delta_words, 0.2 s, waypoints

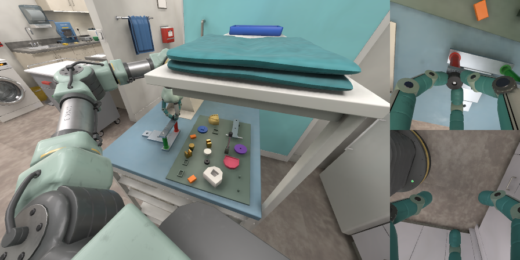R 482 420 -159, 0 100 0, 81 0 -59, 70, tips 0 -43 147, 38 22 147, -37 21 147. L -101 365 540, 0 100 1, 47 1 -88, 17, tips 0 17 146, 13 -11 146, -15 -5 146. Base. Head 34 40. Camera 477, 0 65 76, 100 0 0

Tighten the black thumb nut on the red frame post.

R right 0 close 1t500500500i499500499m500500500 L right 0 ccw 3 close 15t500483491i484523485m526501486 B500500500
